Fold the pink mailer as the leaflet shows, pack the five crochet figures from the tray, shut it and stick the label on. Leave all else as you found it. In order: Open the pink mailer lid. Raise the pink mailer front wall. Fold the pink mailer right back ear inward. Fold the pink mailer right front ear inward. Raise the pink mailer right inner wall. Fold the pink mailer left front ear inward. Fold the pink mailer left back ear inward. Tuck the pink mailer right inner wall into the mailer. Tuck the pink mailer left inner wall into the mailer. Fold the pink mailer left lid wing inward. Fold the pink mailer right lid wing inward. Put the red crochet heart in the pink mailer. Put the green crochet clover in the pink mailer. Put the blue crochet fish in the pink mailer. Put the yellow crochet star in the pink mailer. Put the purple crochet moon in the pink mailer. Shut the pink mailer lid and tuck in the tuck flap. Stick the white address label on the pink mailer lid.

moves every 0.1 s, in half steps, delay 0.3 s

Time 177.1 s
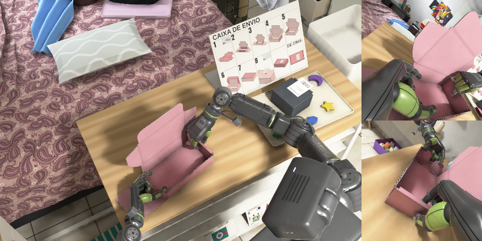C554 R501827456490599495424489436001t516534624i517554623m507546560r490543556l478542551e586798448 L462822415574520564566499424043t519493624i514412625m505457574r491460566l479461559e460817293

Rt501517495i501493498 L507516508m501499501
Rt501517494i501493497 L513508513i498498499
Ri501493497 L519504517t488502498i499498499
L527502521i500499499
L530502523i501500500
L530504523i502503500
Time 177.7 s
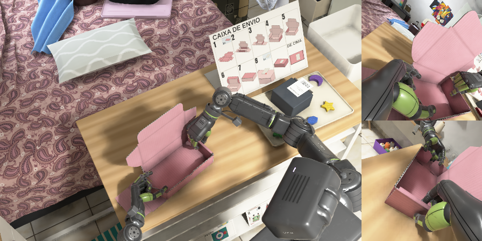C554 R501827456490599495424489436001t516534624i517554623m507546560r490543556l478542551e586798448 L463821415574521564566499425044t517493624i513411625m506457574r491460566l479461559e460817294

L524506521t495500500i502503501e496500512
L519506515t497500500
L511504509t499501500m500500499
Lt501501500i500501500
L494502498t502501500
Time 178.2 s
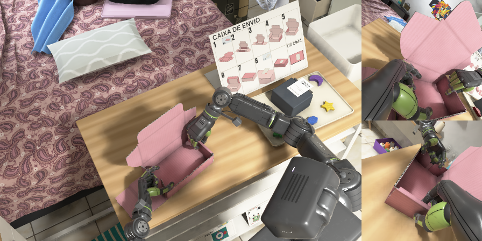C554 R501827456490599495424489436001t516534624i517553623m507546560r490543556l478542551e587798448 L469821420574521563565498424044t510493623i514412625m506456575r491460566l479461559e458816297

L480498487t503502500
L470474480500502503500t504502500m499501500
L469444478501504506500t504501501
L466438479505510514500
L465456480509516522500
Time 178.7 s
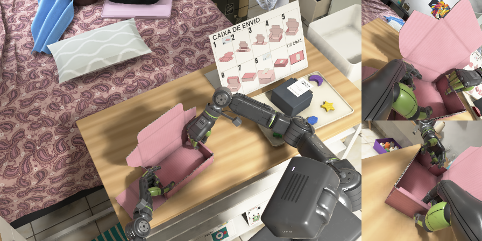C554 R501827456490599495424489436001t516534624i517553623m507546560r490543556l478542551e587798448 L469820419574521564565498424042t511492623i515413625m506456574r491460566l479461559e458816296

R502530501 L466474482512520527500m501500500
R503524502 L469482481512522530500
R503514502 L469486481510522530500
R503506502497502498500 L469486481510522530500
R496504499 L471490482511520529500
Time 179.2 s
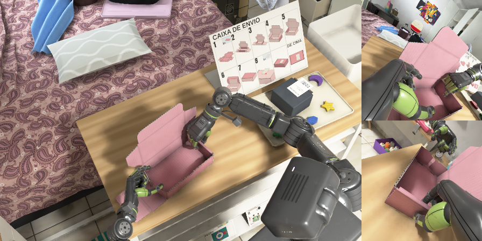C554 R501827456490599495424489436001t516534624i517553623m507546560r490543556l478542551e587798448 L461809413577528558558510419043t515493624i515413625m505457574r491460566l479461559e455812294

R485504491t501516495 L472496481512520530500
R478504486 L473502479511522531500
R478504483 L472506481511522531500
R478504483 L471510482511520529500
R477504484i502490496e480494497 L472512484511520529500
